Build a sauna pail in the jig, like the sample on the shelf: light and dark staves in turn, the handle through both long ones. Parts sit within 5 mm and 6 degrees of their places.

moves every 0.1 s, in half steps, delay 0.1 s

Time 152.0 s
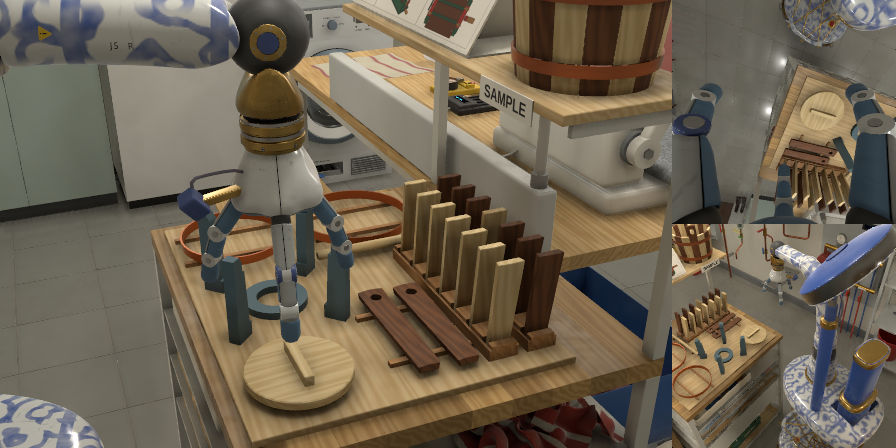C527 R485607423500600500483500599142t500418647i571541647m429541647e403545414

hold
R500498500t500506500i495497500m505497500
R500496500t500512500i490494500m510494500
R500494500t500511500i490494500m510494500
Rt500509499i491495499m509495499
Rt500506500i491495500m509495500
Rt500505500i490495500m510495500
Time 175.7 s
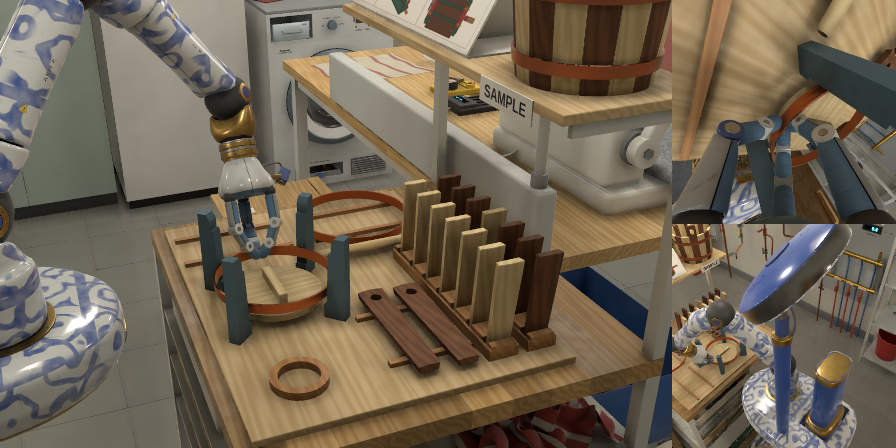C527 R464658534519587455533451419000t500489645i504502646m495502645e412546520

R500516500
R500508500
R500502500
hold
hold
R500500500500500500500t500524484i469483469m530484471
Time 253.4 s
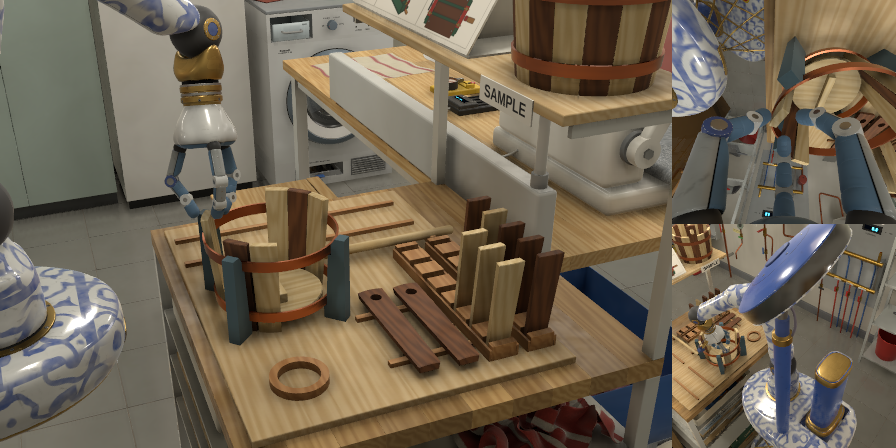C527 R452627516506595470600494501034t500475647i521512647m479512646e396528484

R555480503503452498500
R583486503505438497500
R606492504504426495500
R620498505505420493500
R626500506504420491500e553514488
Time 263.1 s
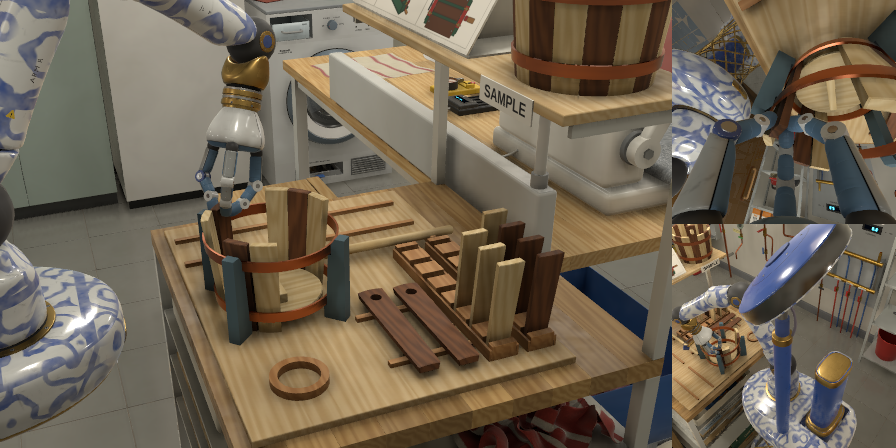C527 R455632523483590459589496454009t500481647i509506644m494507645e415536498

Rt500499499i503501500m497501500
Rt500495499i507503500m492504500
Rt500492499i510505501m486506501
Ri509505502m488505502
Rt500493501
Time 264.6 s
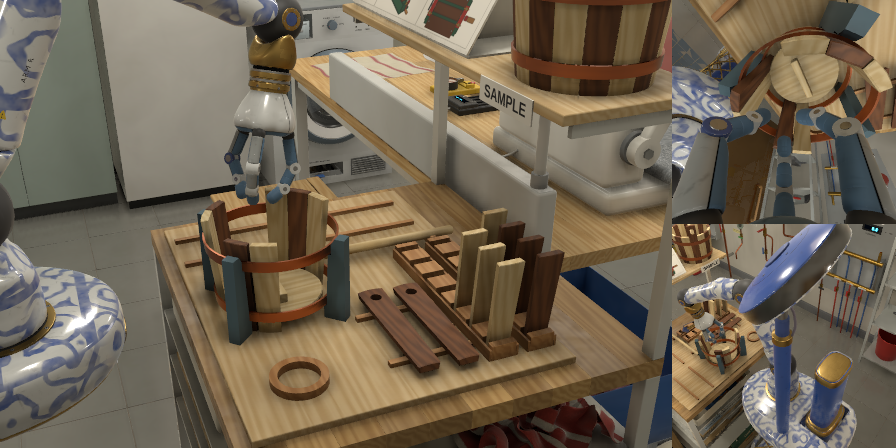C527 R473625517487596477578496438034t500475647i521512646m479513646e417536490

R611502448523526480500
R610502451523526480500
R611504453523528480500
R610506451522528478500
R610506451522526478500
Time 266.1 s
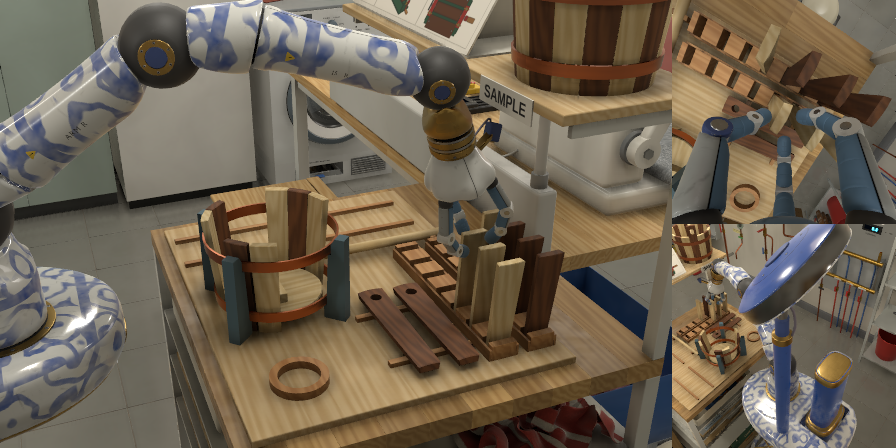C527 R544632496523595520537511408034t500475647i521512647m479513646e449560477

R504502502
R501500502
R501500502
hold
hold
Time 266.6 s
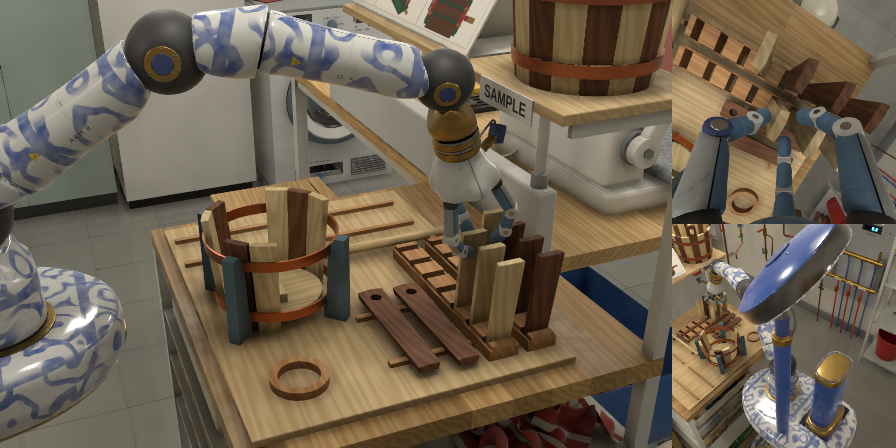C527 R545633497523595520537511408034t500475647i521512647m479513646e450561478

R500500500
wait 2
Rt500503500i498499500m502499500
Rt500506500i496497500m504497500
hold
Rt500506500i496497500m504497500
Rt500506500i496498500m504498500
Rt500501500i496498500m504498500
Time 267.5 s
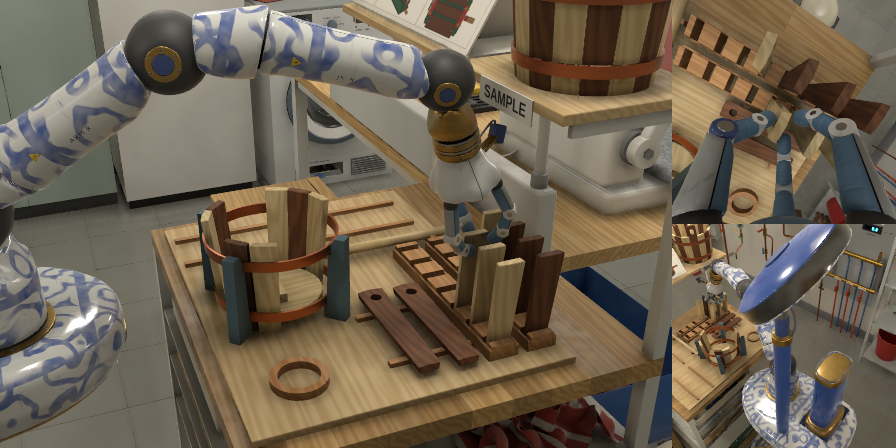C527 R545633497523595520537511408022t500481647i517509647m483510646e450561478

Ri495498500m504498500
Rt500499499i496498500m504498500
Ri495497500m504498500
Ri495497500m504497500
Ri495497500m504497500
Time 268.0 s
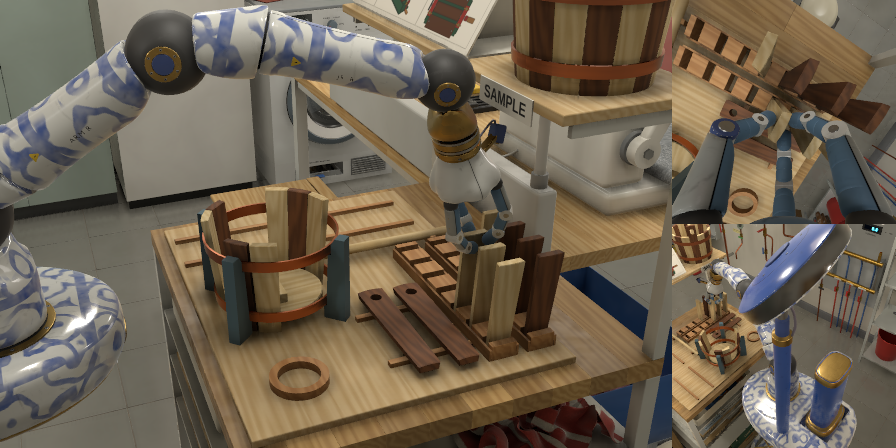C527 R545633497523595520537511408015t500481647i511507647m488507647e450561478

Ri500500499m504497500
Rt500504498i496497497m503498498
Rt500510496i489493493m510494494
Rt500516493i483489489m516490489
Rt500518492i483488488m517489488
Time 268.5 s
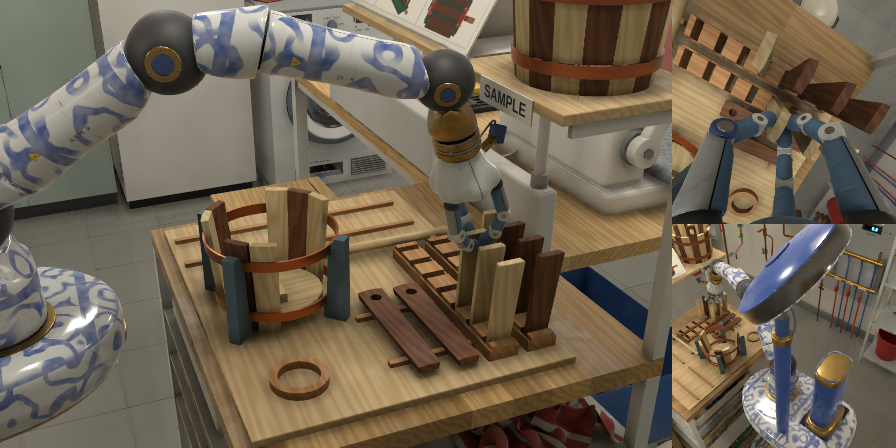C527 R545633497523595520537511408007t500481646i506505645m493505646e450561478

R500496500m516489488
R501484497i485488489
R501470497
R494464506
R486466515500498500500
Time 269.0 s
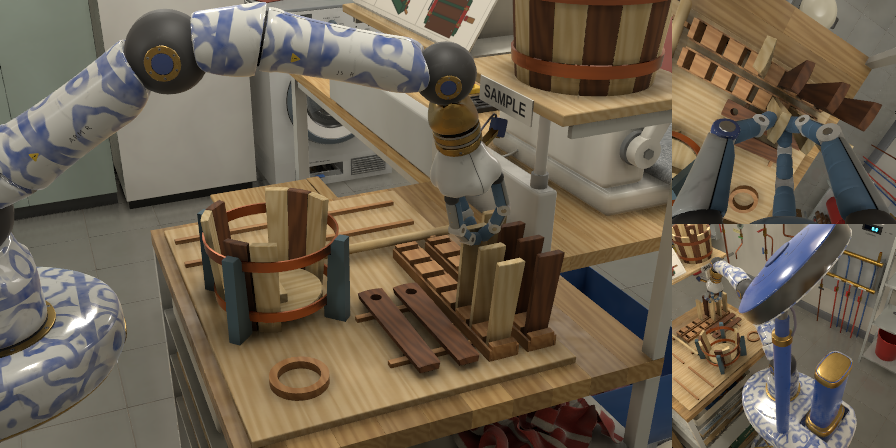C527 R545629496524595520537511408006t500482646i505505645m494505645e449560478

R470476520497486499500
R452482521496472500500t500517491i486487489m515488488
R433478520494456501500
R422466521494444501500
R415444525497436502500
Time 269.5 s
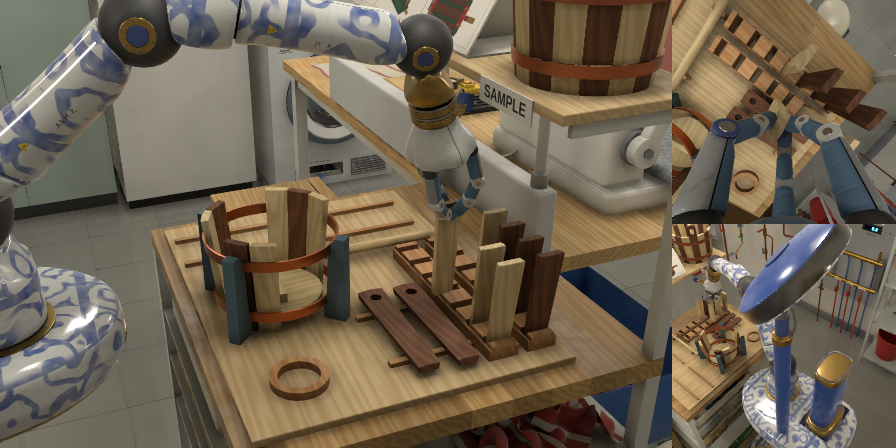C527 R532622502518596522559507420006t500482647i505504645m494504645e439549477

R410424528499430503500
R411414530502426503500i487487490m514488489e460468482
R417412532504426502500
R430420526504436502500
R439434523503446505500
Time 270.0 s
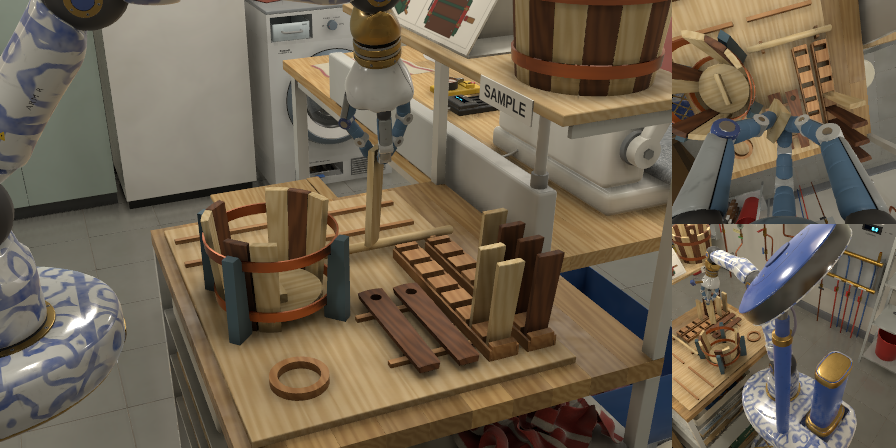C527 R509601510501596529596507473006t500482647i505504645m494504645e427540474

R460456514502462503500
R479476507502478503500
R490488503502490503500i488486490m513487489
R497494502501496502500
hold
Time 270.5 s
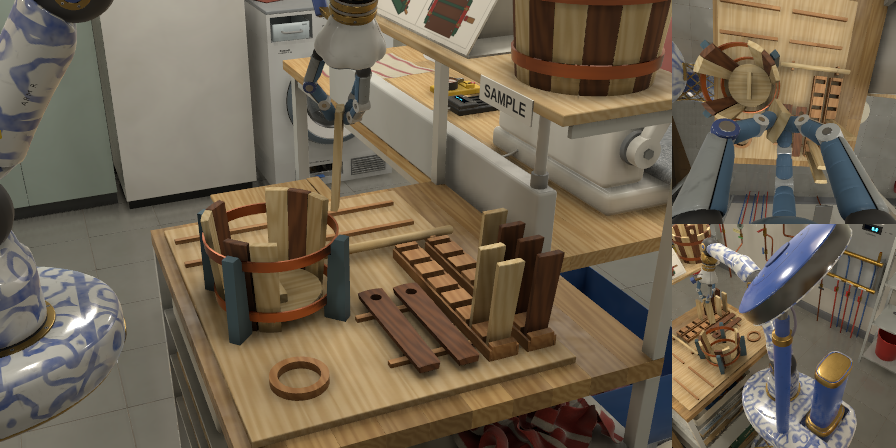C527 R501592513492595529600509498006t500482647i505504645m494504645e427539475

R498498501
hold
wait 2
Ri489486491
hold
hold
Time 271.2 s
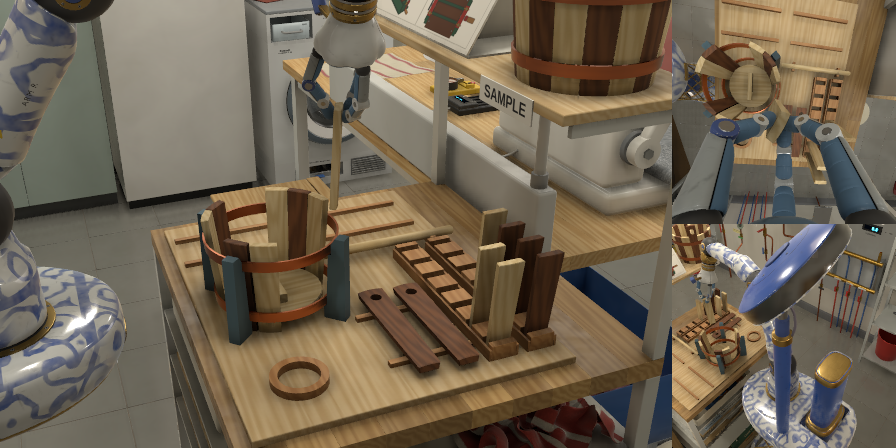C527 R500592513492595529600509498006t500481647i505504645m494504645e427539475

R500506500499498503500
R498516501500496504500t500519490i490486491m512487490
R498530501500496504500
R496542500
R496556500
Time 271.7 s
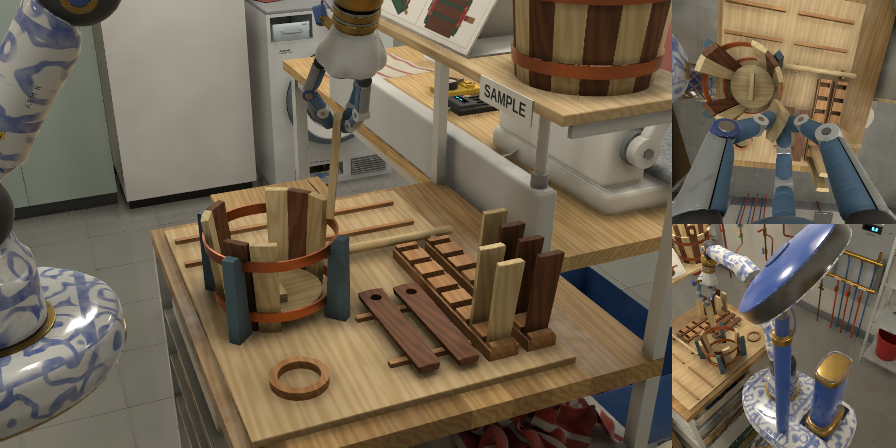C527 R500598513488595529599512500006t500481647i505503645m494503645e428540475

R493566500
R493570500
R496568500
R496560500501500502500
R496550500
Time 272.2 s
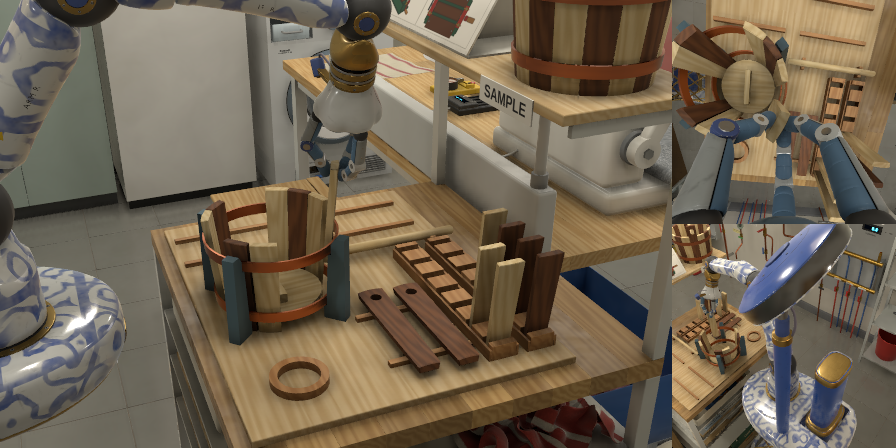C527 R498617513487595529599513501006t500481647i505503645m494503645e429541474

R497536499i491486492m511487491
R497526499499500498500
R497522499500500496500
R498524501499500494500
R498530501
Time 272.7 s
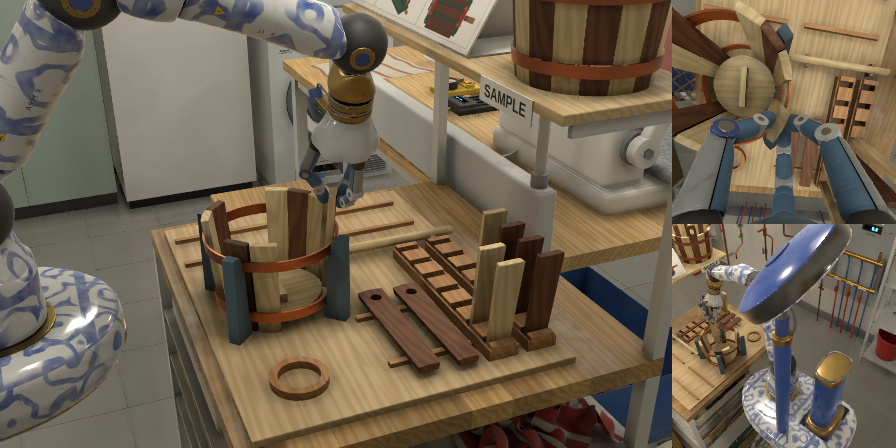C527 R497626513490595529599511501006t500481647i506503646m494503645e429541474

R498534501
R499532498
R499526498501500502500
R500514500
R500504500
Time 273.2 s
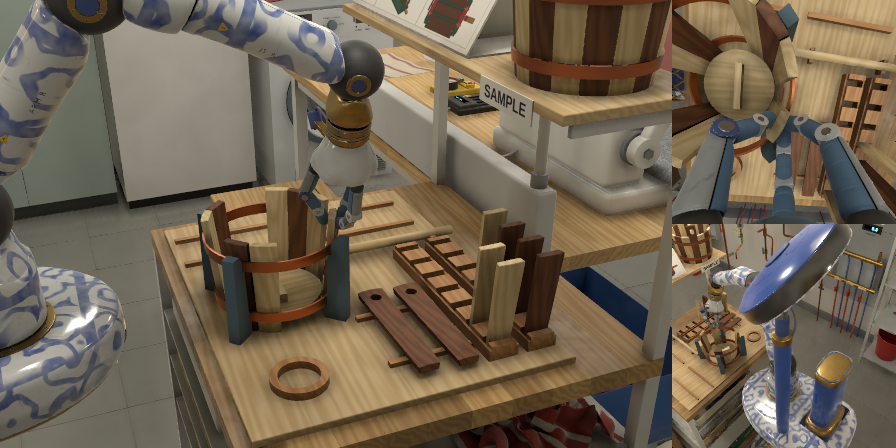C527 R497633513489595529599511501006t500481647i506503646m494503645e431542473

Rt500520489i492486492m510487491
hold
Rt500515492i494490494m508492493
Rt500505498i498496498m503496498
Rt500499500i501500500m499500500
Rt500499500i501501500m499501500
Rt500499500i502501500m498501500
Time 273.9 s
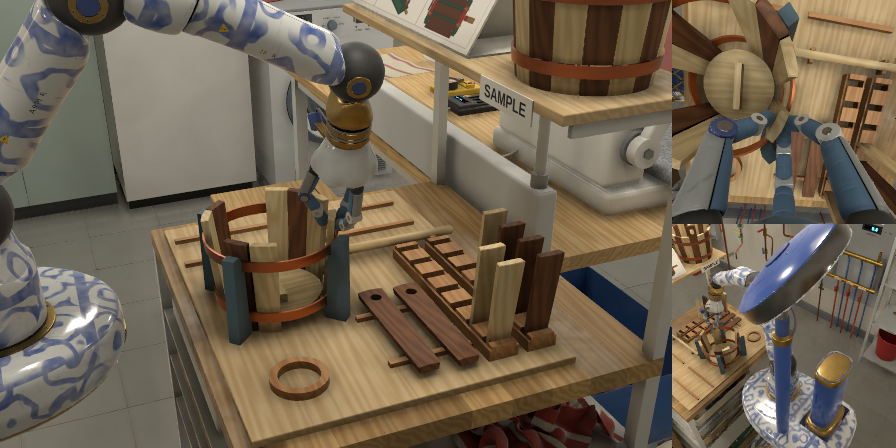C527 R497633513489595529599511501009t500479647i507504646m492504646e431542473

Rt500499500i502501500m498501500
Rt500495500i507503500m493503500
Rt500490499i514508500m487507500
Rt500493500i513507501m489507501
R500500500t500498500m492505501
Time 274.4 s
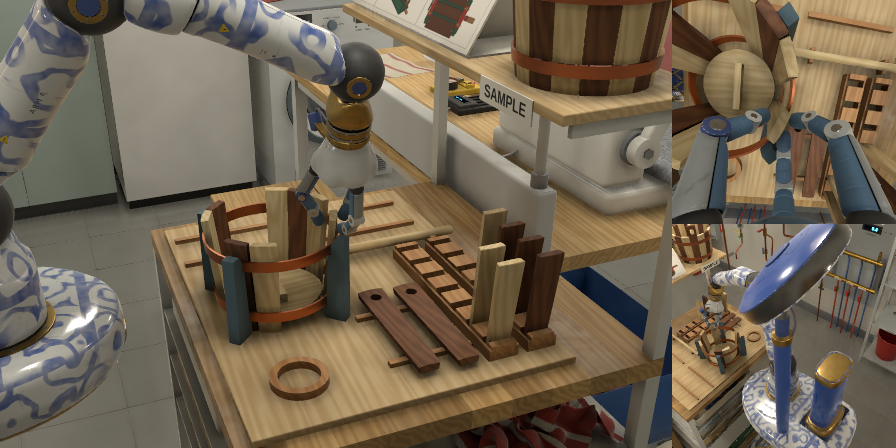C527 R497633513489595529599511501031t500470647i518510646m482510646e431542473

R500498500t500503500
R502488499t500505500m496502501
R502476496
R505468497499494498500t500502500m499500500
R511470496498484492500
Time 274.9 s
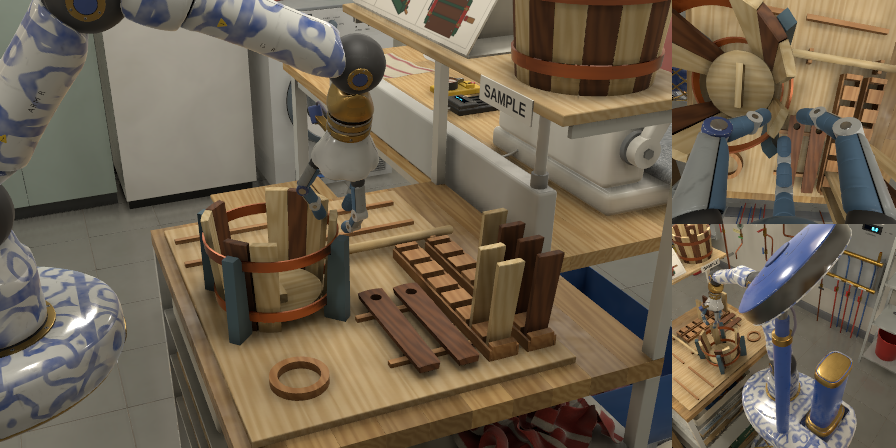C527 R498628513489595529599510503034t500475647i522512647m478513647e430542473

R524478498496468484500
R534484499493452476500
R547492498492438470500
R557496499491430464500
R564502500490426462500
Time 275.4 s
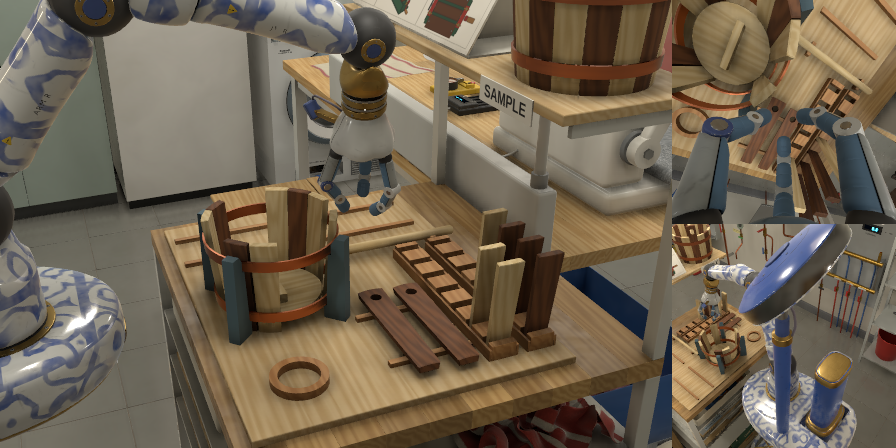C527 R509625512501598520586489549034t500475647i522512647m478512647e433544474

R566504499490426462500e524518489
R569506500490426462500e522520485
R569506500489426460500e520520486
R567508501487426461500
R566508499486426460500
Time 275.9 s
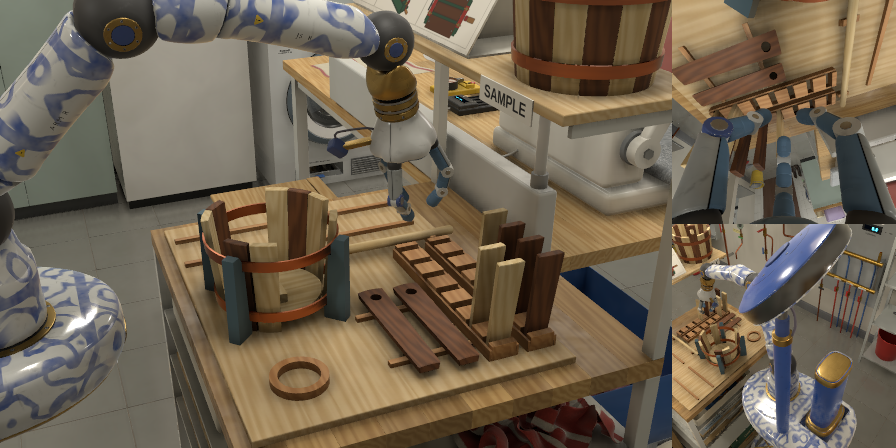C527 R528626512522596518525476594034t500475647i522512647m478512647e440550471

R564510500487430461500
R560510500488434463500
R549510502490448471500
R540508505493464479500
R538514510498482488500
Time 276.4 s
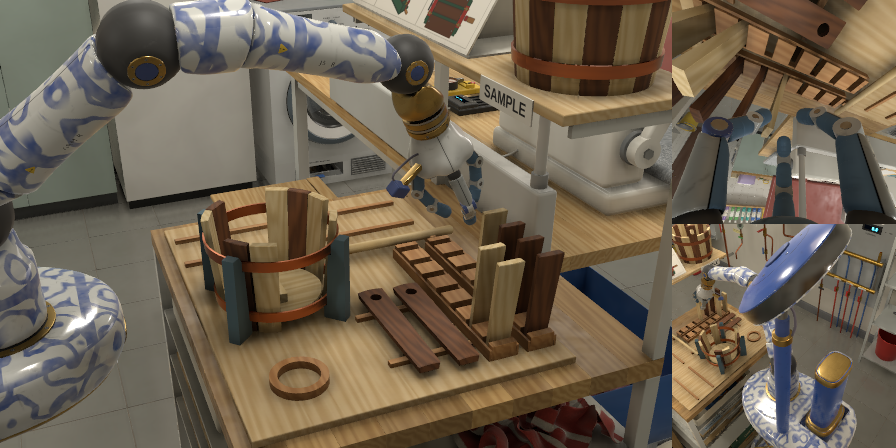C527 R544629513537589525466488593034t500475647i522512647m478512647e446557467

R540518514499494494500
R532516512
R519510510
R512506505
R508504502
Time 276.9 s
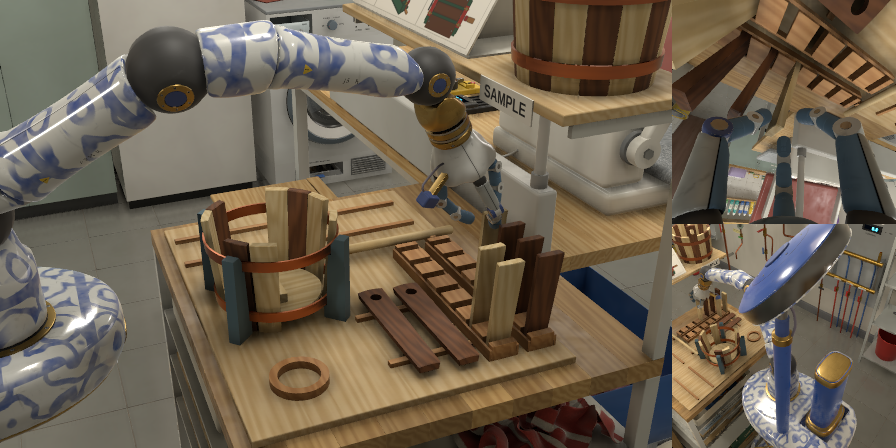C527 R551633516539589525463489592034t500475647i522512647m478512647e452565470

R505500501
R501500502
R501500502
hold
hold
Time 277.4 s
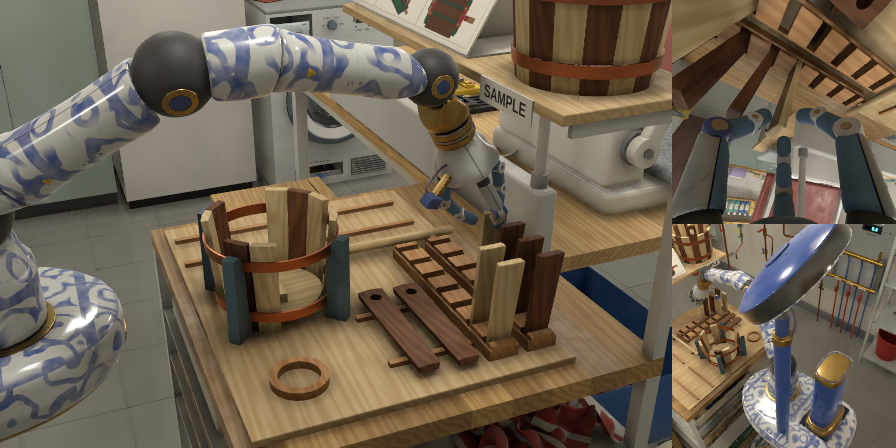C527 R552633516539589525464489593034t500475647i522512647m478512647e452565470

hold
Rt500505500i496498500m504498500
hold
Rt500505500i495497500m504498500
Rt500505500i495497500m504498500
Rt500505500i495497500m504498500
Rt500505500i495497500m504498500
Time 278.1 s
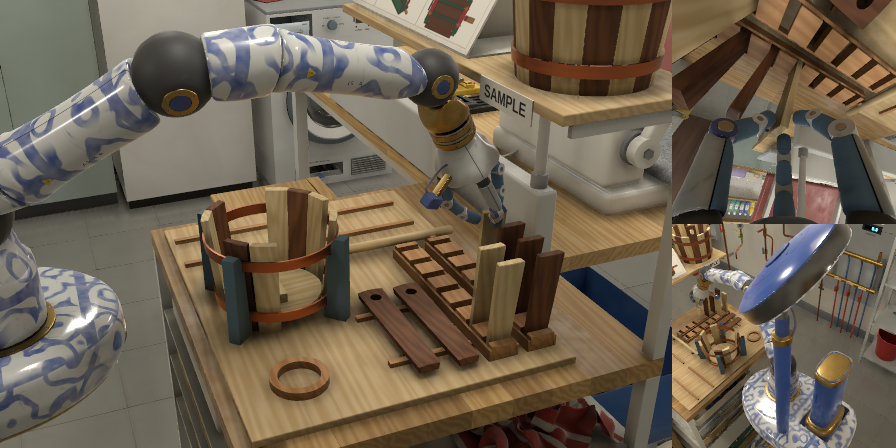C527 R552633516539589525464489593022t500482647i516509647m483510647e452565470

Rt500501500i498499500m504497500
Ri500500499m505497500
Rm505497499
Rm505496499
Rm505496499
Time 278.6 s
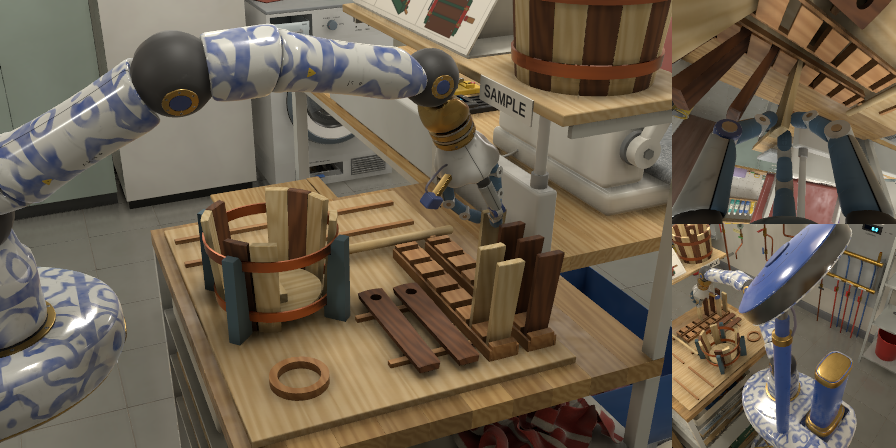C527 R552633516539588525464489593016t500482647i514509646m488508647e452565470

Rm503497499
Rt500508497i493496497m507495496
Rt500515493i486491492m513491490
Rt500519490i482489488m518487486
Ri487490491m515487488
Rt500518490i490490493m512486490
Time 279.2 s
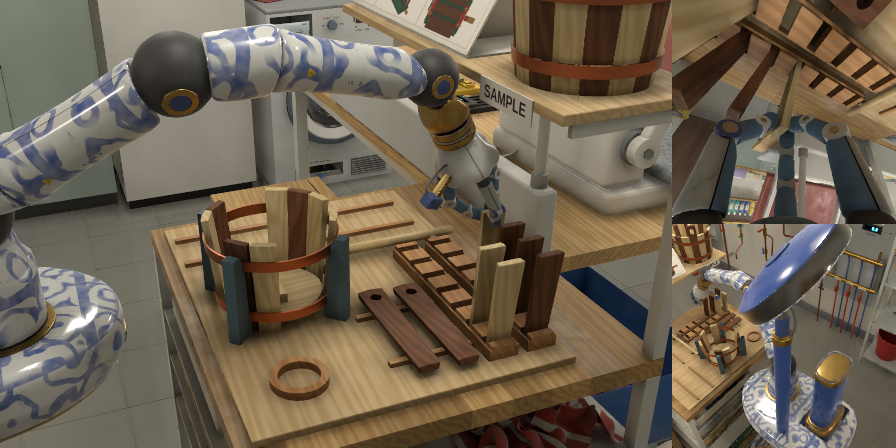C527 R552633516539589525464490593007t500485646i507507643m495507644e452565470

Rt500517492m511486491e499496505
Rt500517491m510485491e495492512
R499492498502500499500
R498478497
R491468492502500496500i491490494m510484491
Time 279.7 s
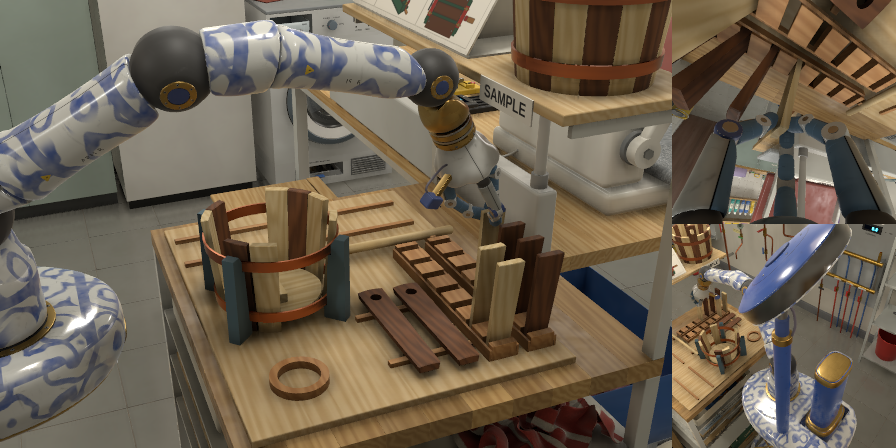C527 R552632516539588526464489593007t500484647i507506643m495507644e451563472

R481464490503500494500
R467460487501504495500
R449460483502512499500i492489493m509484490
R427456482501520502500
R408444481501528502500
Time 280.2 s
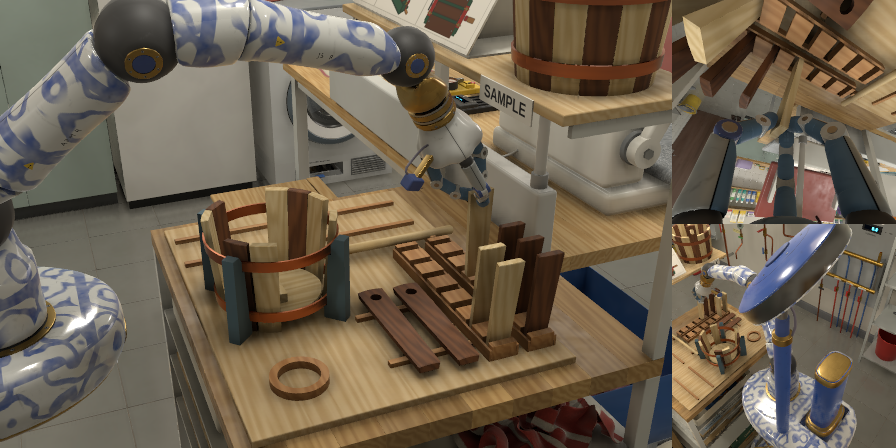C527 R543621513544586525469488594006t500484647i507506644m495506645e438548468

R399436480501532502500t500519490i493490494m508483491
R397434481501534502500
R397438481499536503500
R395438482498536501500
R393442483498538501500
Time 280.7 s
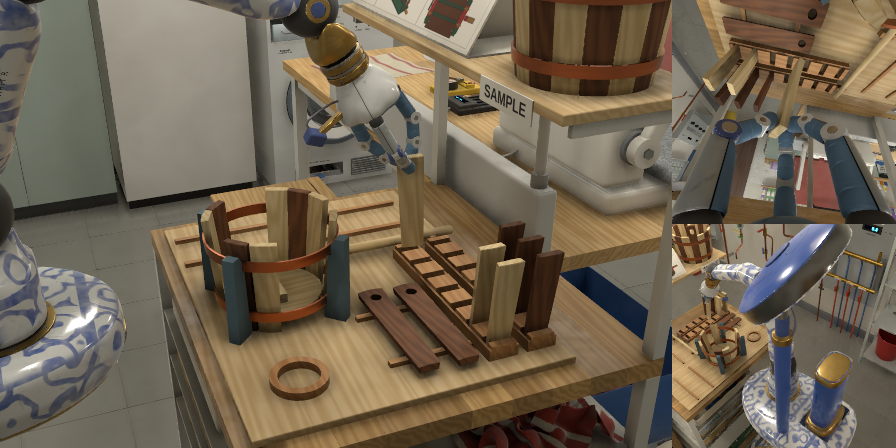C527 R515604507550586511500488599006t500484647i507506644m495506645e405529475

R389450483498540504500i494490494m507483491
R384462483496542505500
R382474487497544506500i495490495m506482492
R378482489500546507500
R379488491501548509500
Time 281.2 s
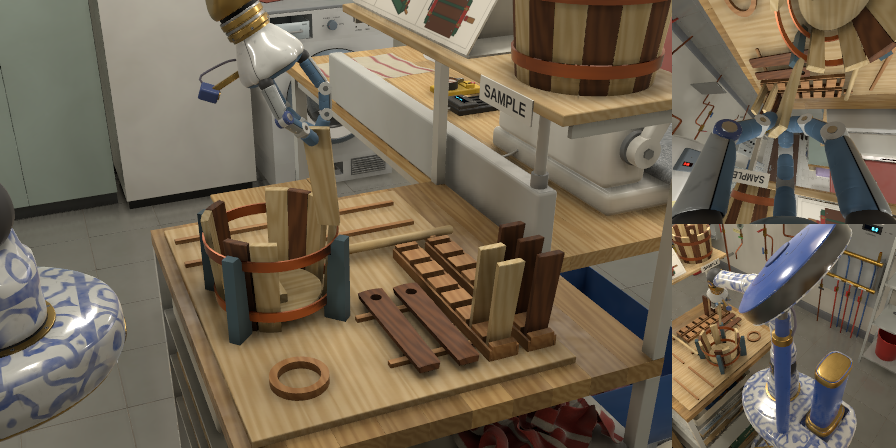C527 R484593502549586490539489592006t500483647i507505644m495505645e374526481

R385492492502546508500
R399494493501540506500t500520489i496489495
R424496493500530504500
R452498497500520504500
R477498500500510504500e493502495
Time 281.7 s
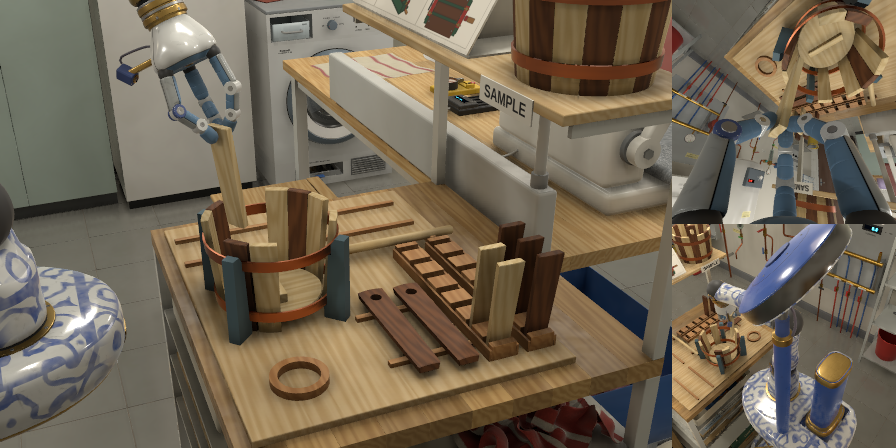C527 R457592499540588475569489572006t500483647i508505644m495505645e356530484

R490498499499504503500
R496498500
R498498501498502501500t500521489i497489496m506484492
hold
R500500500
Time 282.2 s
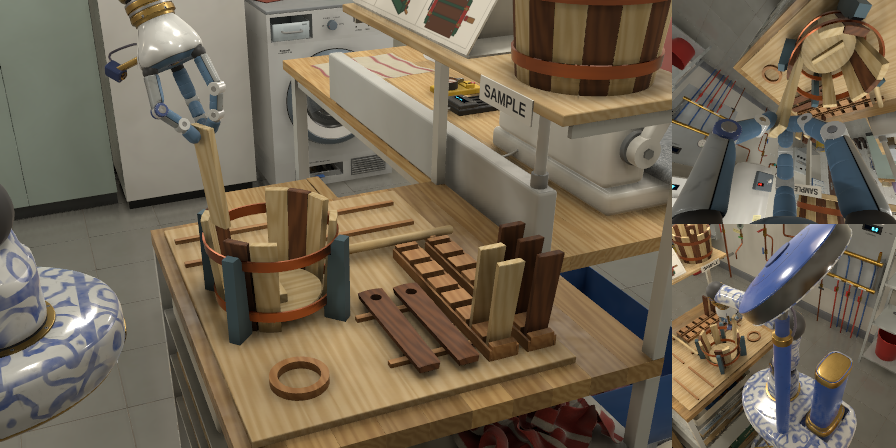C527 R454591498538589473571491569006t500483647i508505644m495505645e356530484

hold
hold
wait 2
R497498502503504501500
R495500503504510502500
R495506503503510501500
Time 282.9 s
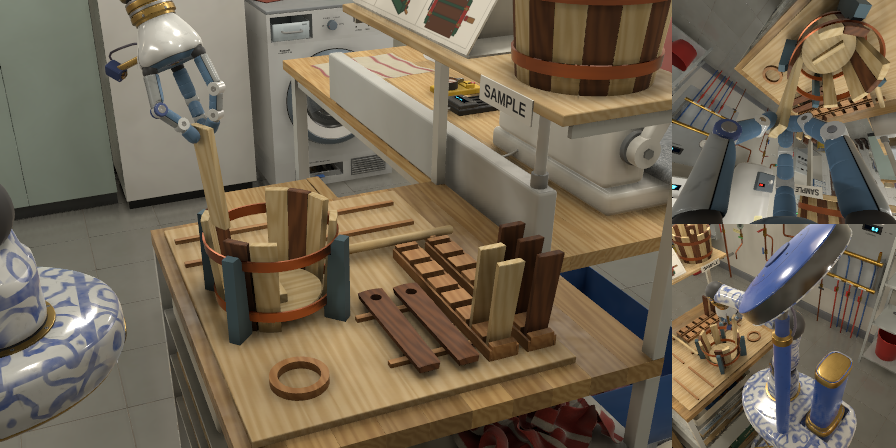C527 R454591499536589473573491567007t500483647i508505644m495505645e356530484

R498514504
R499526503501502502500
R504540502
R505556501500500500500t500522488i498488496m505484493
R504566502
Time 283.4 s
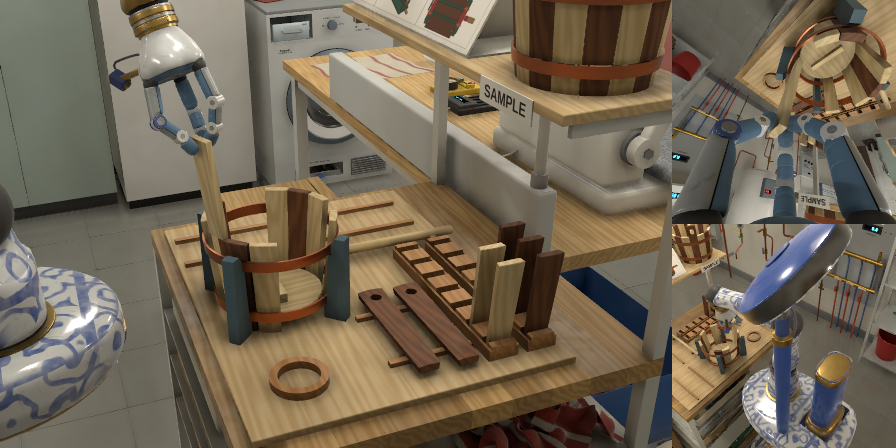C527 R454599500534590472576491564007t500483647i508505644m495505645e359529484

R502570503502500499500
R505568504
R504560502
R504550502
R501538502
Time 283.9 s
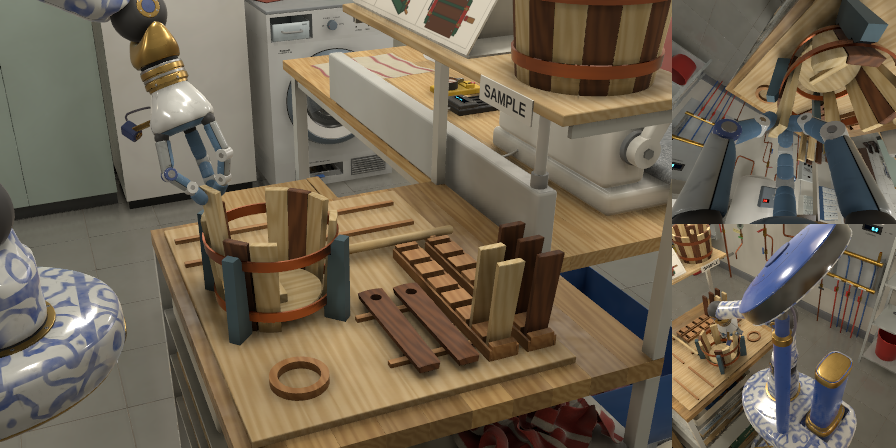C527 R455617501535590473576490564007t500483647i508505644m495505645e367527484

R501528502
R503524501499500503500
R503524498496500505500
R504528500
R503534501500500500500
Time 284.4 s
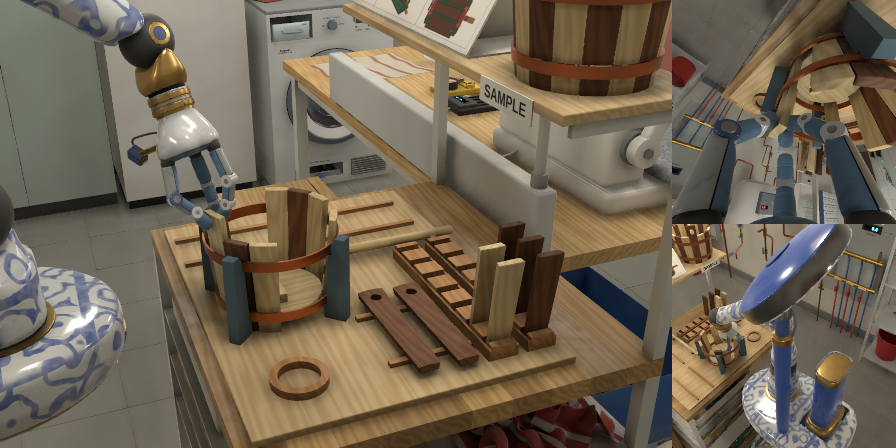C527 R455626501533590471576493565007t500483647i508505644m495505645e376526483

R501532502502500499500
R500526500503500498500
R500516500
hold
hold
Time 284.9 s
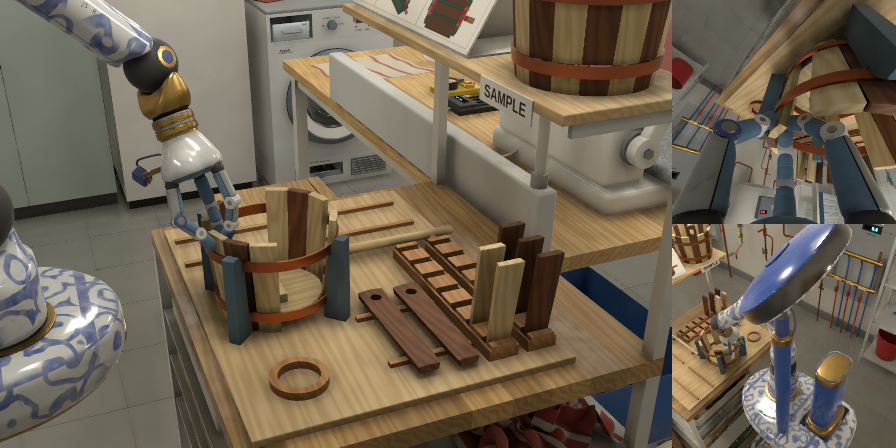C527 R456632501534590473576491564007t500483647i508505644m495505645e380526483

hold
Rt500495498i504503500m496503500
hold
Rt500495498
Rt500494499i505502500m495502500
Rt500489501i505502499m495502499
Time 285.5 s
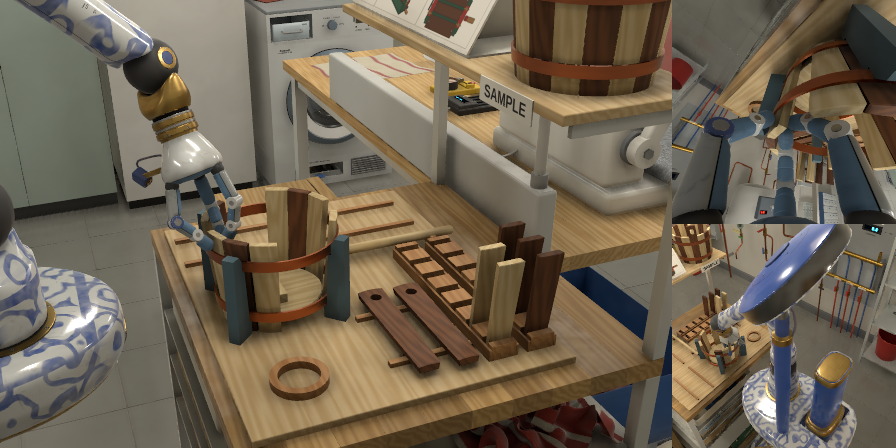C527 R456633501534590473576491564016t500478645i512507644m491508645e380526483

Rt500486502i507503501m494502500
Rt500485502i506504502m492503502
Rt500486502i504503503m493503503
Rt500487500m495502502
Rt500490499
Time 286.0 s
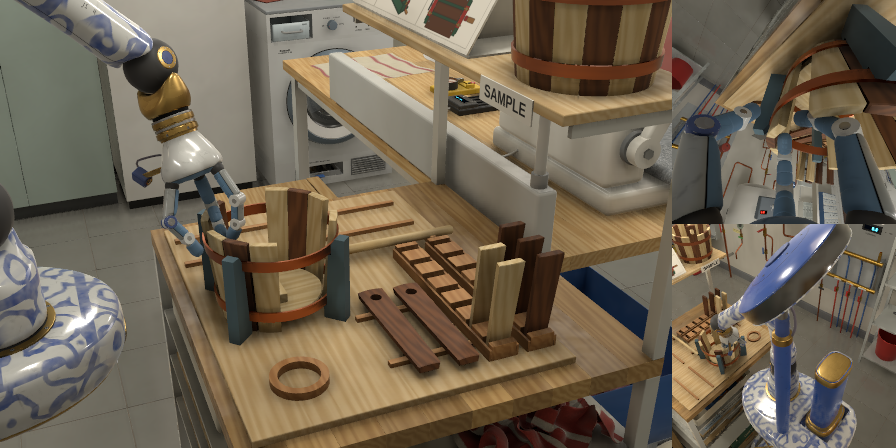C527 R456632501534590473576491564042t500457647i519511646m482511646e380526483

Rt500494499
hold
R500498500
R498486501
R497474502
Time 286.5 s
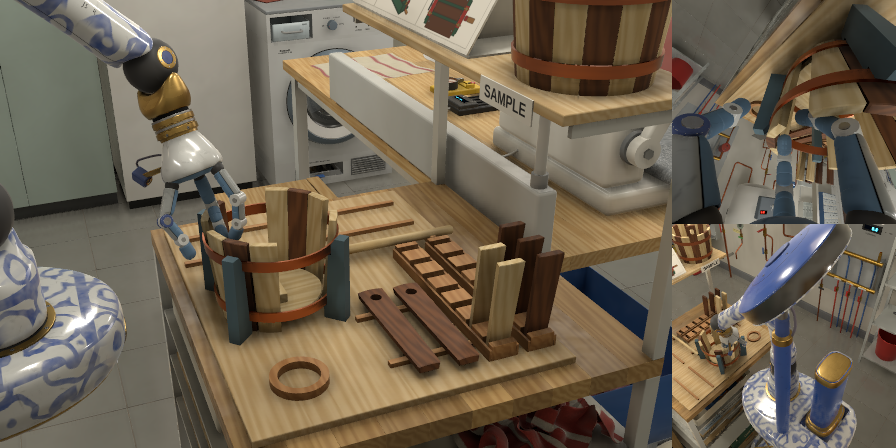C527 R456632501534590473576491564048t500449646i520512646m481512647e379526483

R504468502501502502500
R521470504504508502500
R551474505512516505500
R578478508517524506500
R602484509521528504500
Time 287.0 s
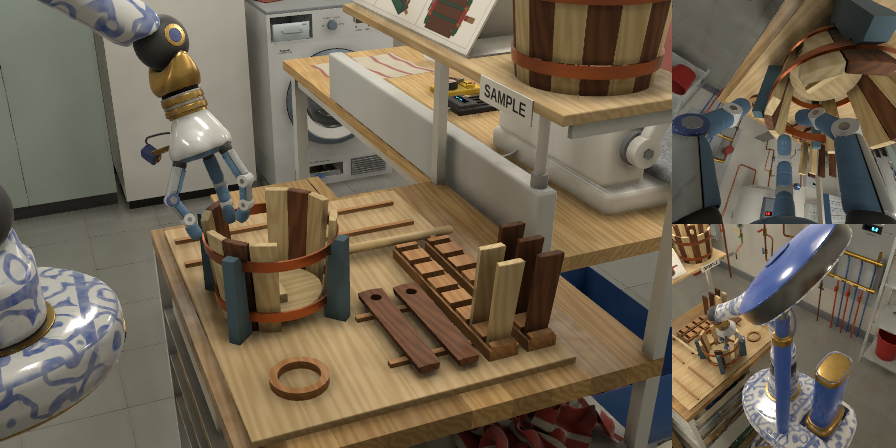C527 R463624503529593476582489557048t500449646i520512646m481512647e387526481

R615490508523528503500
R620496508522528501500
R623502510521530500500e619540466
R623508513519530496500
R617516511518530495500
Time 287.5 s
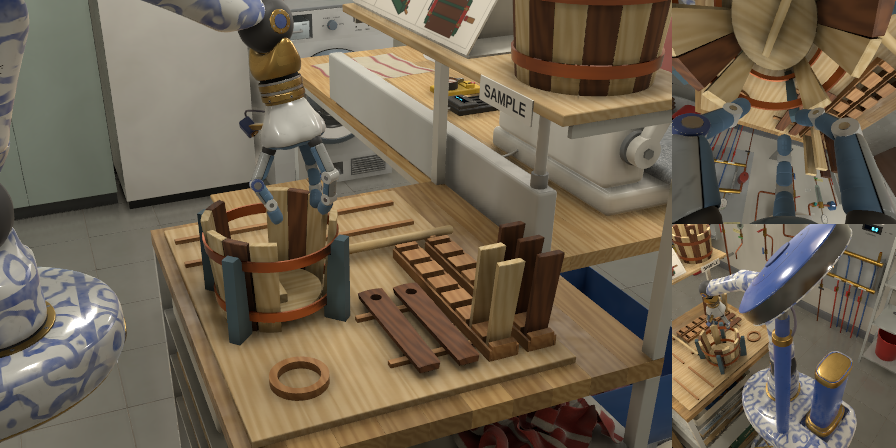C527 R495623505520597488595484528048t500449646i520512646m481512647e420535472

R601530511517530493500
R587546510514528492500
R568566507512526489500
R553582504510524485500
R531588501509522483500
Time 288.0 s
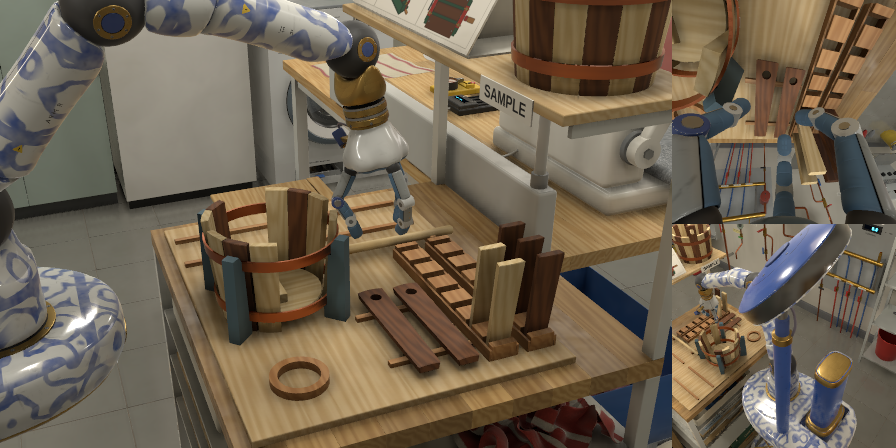C527 R519636508523597494597477499048t500449646i520512646m481512647e438548474

R509586499508518486500e516516504
R498560501506510490500e510510501
R498534501
R498516501
R500508500500500500500
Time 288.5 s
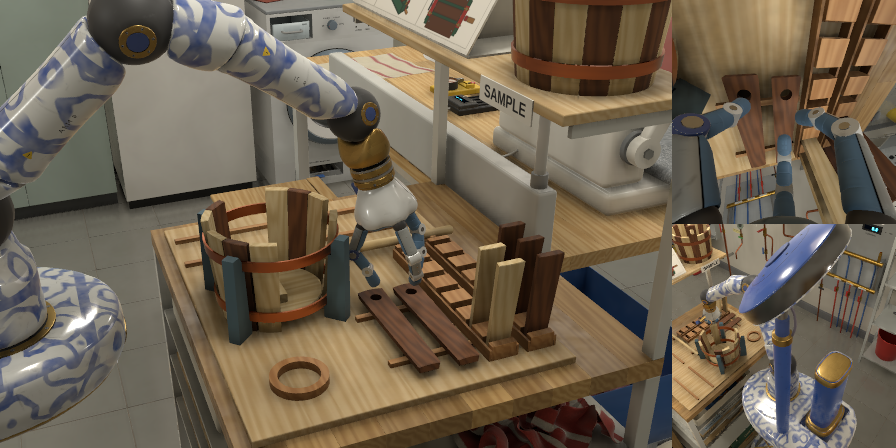C527 R522653508531595496594469487048t500449646i520512646m481512647e442552475

R500504500
R498502501
hold
R500500500
hold
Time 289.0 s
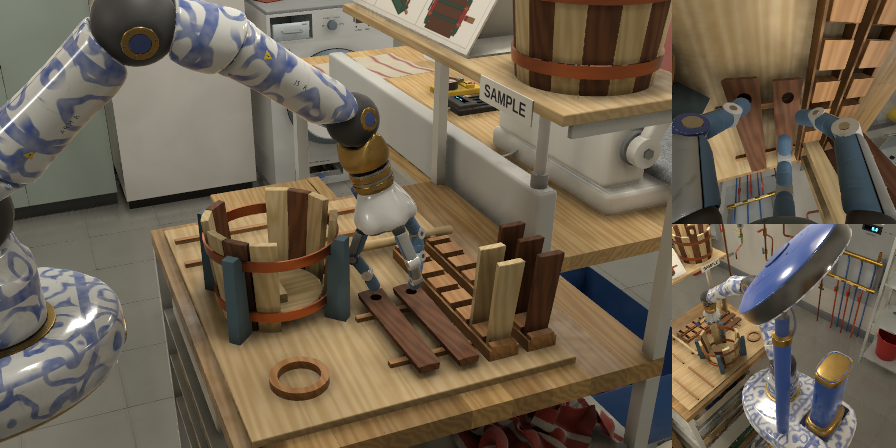C527 R522654508530595496594469487048t500449646i520512646m481512647e442552475

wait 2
R501508497
R502516496
R502518496
R502516496
R501510490
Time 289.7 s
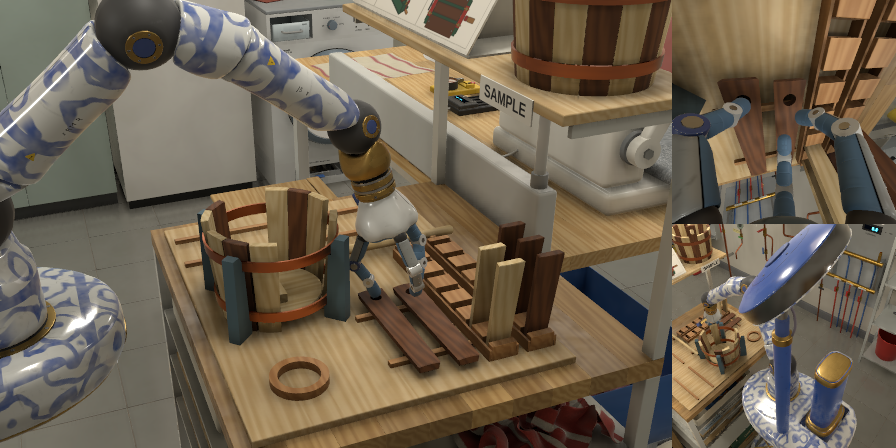C527 R522657507530595496594469487048t500449646i520512646m481512647e443553475

R502502480
R504500470
R504500467
R505500469
R505500469
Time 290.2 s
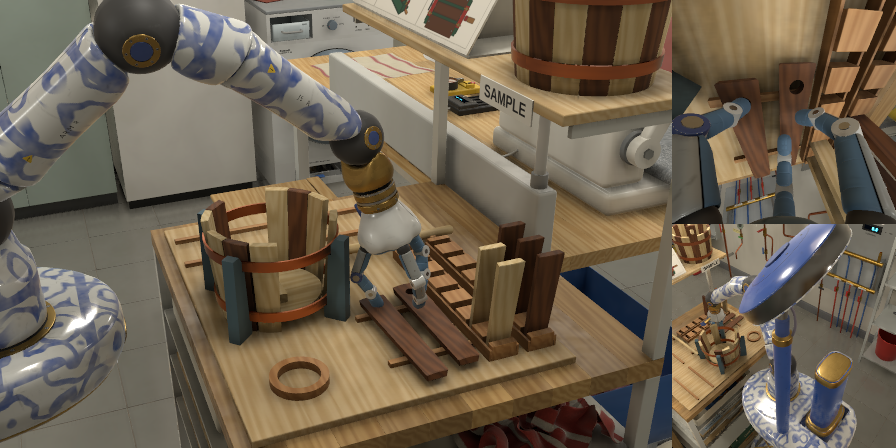C527 R523658501530595496594469487048t500449646i520512646m481512647e443553472

R504500467
R504502467
R505506469
R505508469
R505504469
